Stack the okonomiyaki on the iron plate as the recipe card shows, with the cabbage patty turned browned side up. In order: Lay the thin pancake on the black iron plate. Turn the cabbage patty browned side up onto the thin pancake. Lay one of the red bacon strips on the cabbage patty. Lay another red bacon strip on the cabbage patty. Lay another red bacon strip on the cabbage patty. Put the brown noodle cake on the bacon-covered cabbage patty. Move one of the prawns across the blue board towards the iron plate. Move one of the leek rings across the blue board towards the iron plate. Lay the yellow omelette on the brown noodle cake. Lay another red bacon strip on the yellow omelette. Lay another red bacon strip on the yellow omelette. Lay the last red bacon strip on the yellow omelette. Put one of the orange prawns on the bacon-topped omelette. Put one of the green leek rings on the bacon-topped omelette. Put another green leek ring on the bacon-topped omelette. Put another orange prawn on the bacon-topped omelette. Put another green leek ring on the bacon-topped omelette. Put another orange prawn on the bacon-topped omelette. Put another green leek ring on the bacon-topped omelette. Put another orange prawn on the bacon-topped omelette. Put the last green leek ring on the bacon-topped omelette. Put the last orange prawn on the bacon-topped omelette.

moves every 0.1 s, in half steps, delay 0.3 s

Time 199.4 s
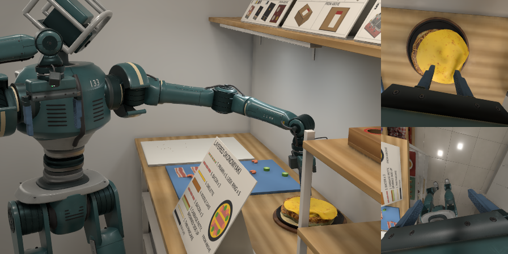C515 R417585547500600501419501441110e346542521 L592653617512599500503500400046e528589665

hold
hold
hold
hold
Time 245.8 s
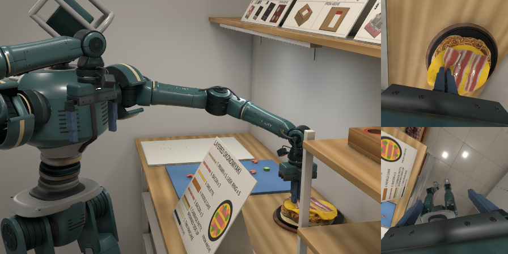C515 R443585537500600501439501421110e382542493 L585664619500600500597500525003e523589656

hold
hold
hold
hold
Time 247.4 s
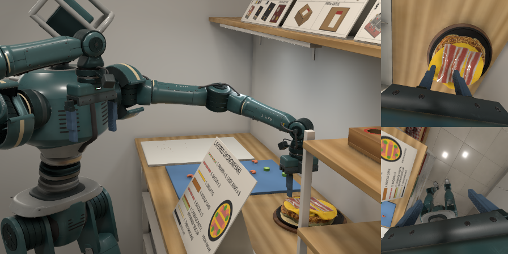C515 R443585537500600501439501421110e382542493 L585653619500600499597500525042e523584659

hold
hold
hold
hold
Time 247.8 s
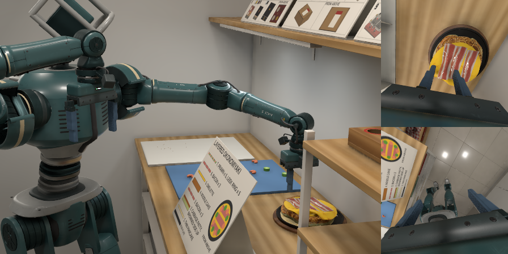C515 R443585537500600501439501421110e382542493 L585652619500600500597500525042e523584659

hold
hold
hold
hold
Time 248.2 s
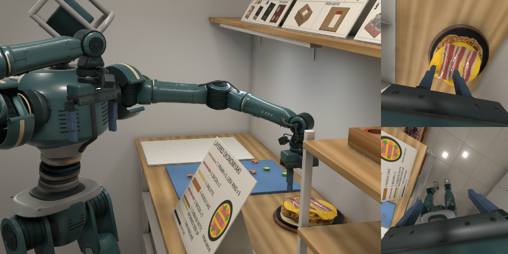C515 R443585537500600501439501421110e382542493 L585652619500600500597500525042e523584659

hold
hold
hold
hold
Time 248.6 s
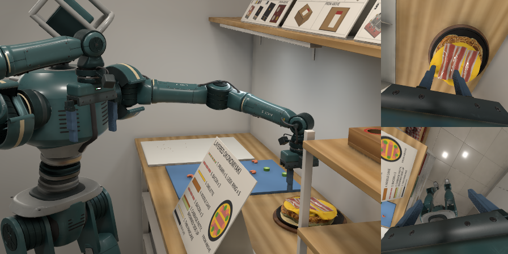C515 R443585537500600501439501421110e382542493 L585652619500600500597500525042e523584659

hold
hold
hold
hold
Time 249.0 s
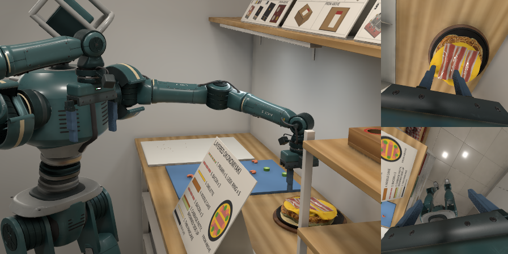C515 R443585537500600501439501421110e382542493 L585652619500600500597500525042e523584659

hold
hold
hold
hold
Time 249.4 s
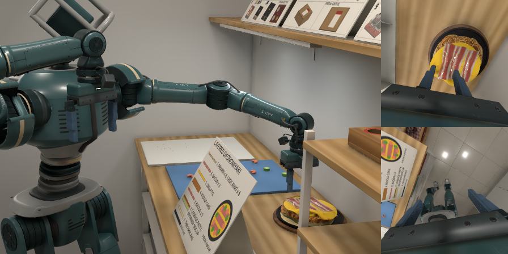C515 R443585537500600501439501421110e382542493 L585652619500600500597500525042e523584659

hold
hold
hold
hold
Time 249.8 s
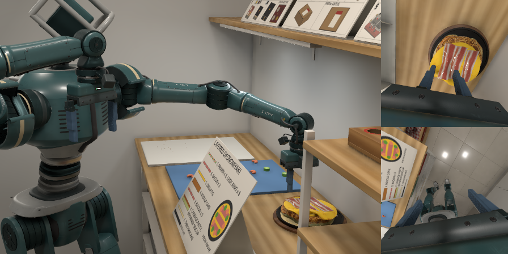C515 R443585537500600501439501421110e382542493 L585652619500600500597500525042e523584659

L497502526503490497500
L494506557504480495500
L492506585502470492500
L489508603503462490500
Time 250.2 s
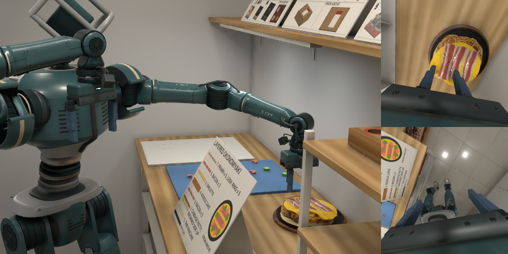C515 R443585537500600501439501421110e382542493 L585652621501600501596499528042e523583662

L489510613503458488500
L487510617504458487500
L487510619502456486500
L487510619500456485500
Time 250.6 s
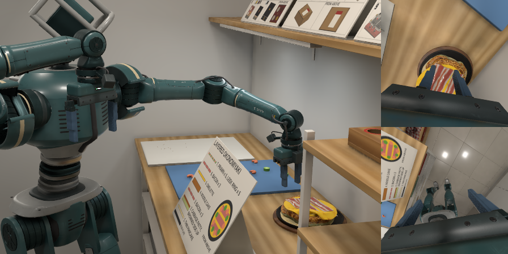C515 R443585537500600501439501421110e382543493 L583654643508600504585491553042e518582681

L489510618499458487500
L489510618499458487500
L487510619498458485500
L487510619497458482500
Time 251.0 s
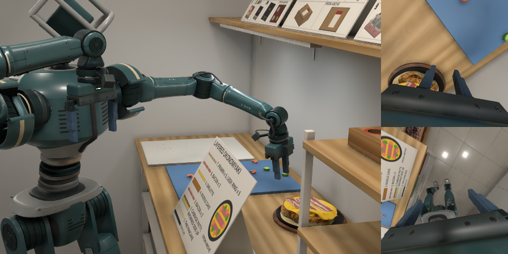C515 R443585537500600501439501421110e382543493 L580657669516598508561483577042e508582699

L487510619497458482500
L487508617496458484503
L487508617494458484500
L489510618495460482500
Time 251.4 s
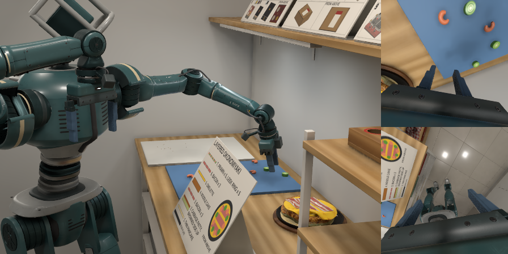C515 R443585537500600501439501421110e382543493 L577659696525596513531480593042e496580710

Re500498500 L489510620493460481500e466502524
L487508619491460481500
L488508617491460481500
L487510617491460481500
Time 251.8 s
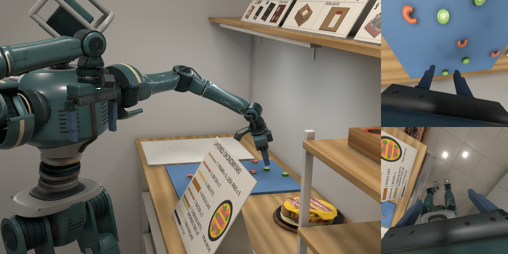C515 R443585537500600501439501421110e382542493 L574661722532593517497483598045e488579716

L490508609491464481500
L488506601490468483500
L492504579494474486500
L495504555496482491500
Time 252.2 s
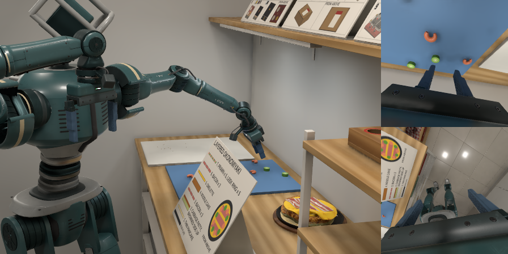C515 R443585537500600501439501421110e382542493 L572663747540589521466493594045e485580718

L499502527497490495500
L500500508
L500500500
hold
